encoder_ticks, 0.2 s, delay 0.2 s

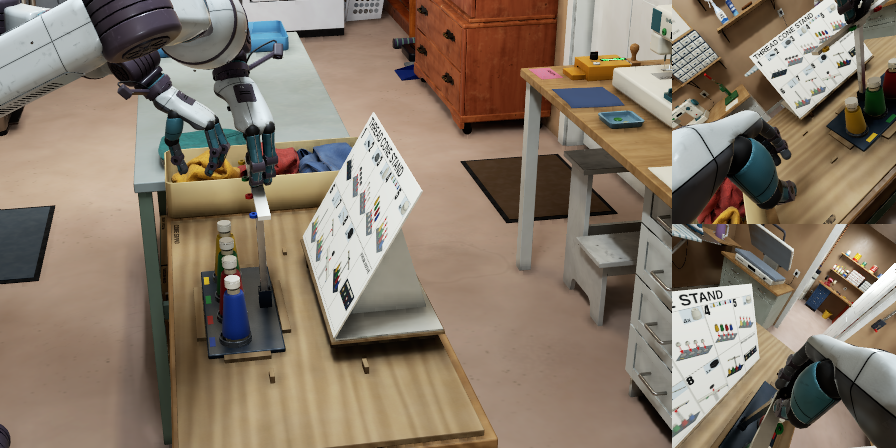R joints 145 14 -115 99 101 -103 157, 676 -5 291, 1 1 -100, 16 -99 -1, 17, tips 21 40 153, 33 74 154, 9 79 154. L joints 118 85 -97 134 61 -57 46, 570 330 186, 0 -1 -100, -98 21 -1, 36, tips 22 -30 154, 34 -86 155, 9 -86 155. Torso joints 442. Base. Camera 563 -1747 971, 13 90 -41, 99 -15 -2
3697,2206,735,3180,3195,878,3834,17,21,40,153,33,74,154,9,79,154,3394,3017,943,3576,2738,1398,2567,36,22,-30,154,34,-86,155,9,-86,155,442,0,0,2048

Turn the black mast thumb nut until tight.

3693,2184,725,3130,3269,848,3924,18,21,39,153,33,75,154,9,80,154,3394,3019,943,3576,2739,1399,2566,36,22,-30,154,33,-87,155,9,-86,155,442,0,0,2048
